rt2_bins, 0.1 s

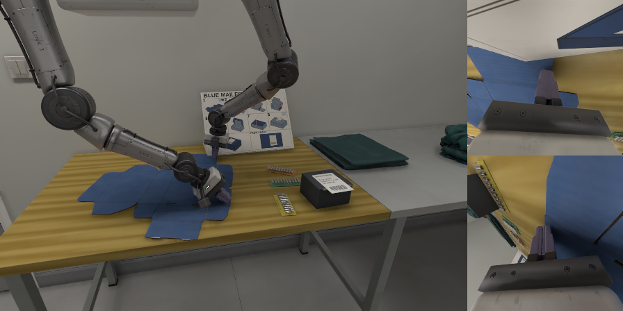R 53 207 19, -5 70 -71, 2 -71 -70, 0. L -274 204 32, -10 -13 -99, 31 94 -16, 0. Base. Camera 771 117 480, -91 15 -40, 16 99 -1

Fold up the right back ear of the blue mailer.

0 128 128 128 128 128 128 241 129 121 128 134 124 134 255 128 128 128
